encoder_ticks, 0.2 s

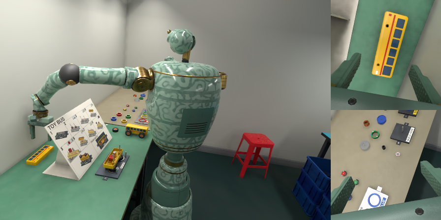R joints 84 13 -58 49 67 -80 -129, 750 -169 327, 64 3 -77, 4 -100 0, 110. L joints 31 98 -74 72 126 -63 -40, 193 720 111, -13 5 -99, 45 89 -1, 80. Torso joints 395. Base. Camera -898 536 720, 84 -40 -37, -39 -91 12
2998,2200,1389,2602,2809,1135,575,110,2400,3166,1210,2864,3482,1327,1597,80,395,0,0,2048

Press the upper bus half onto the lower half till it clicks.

2998,2200,1389,2603,2809,1135,575,110,2389,3118,1195,2811,3473,1365,1566,80,395,0,0,2048
